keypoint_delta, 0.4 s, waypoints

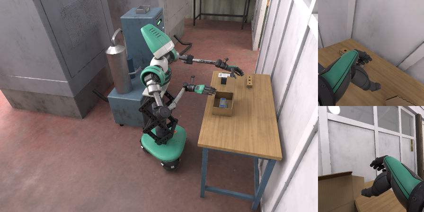R 336 1037 1423, 91 40 -13, 20 -67 -71, 78, tips 15 0 124, 21 93 126, 4 93 126, -12 94 122, -27 91 108. L 651 1120 1747, 42 56 -71, -86 1 -51, 77, tips 15 -1 124, 21 -93 126, 4 -93 125, -12 -94 122, -27 -91 108. Base. Camera 1302, -6 63 78, 100 9 0

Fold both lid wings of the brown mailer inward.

R537522413491495538494546514t500500500i500499500m500500500r500500500l499503499 L494505493516497500515496519t500500500i500500500r500499500l499497498 B500500500
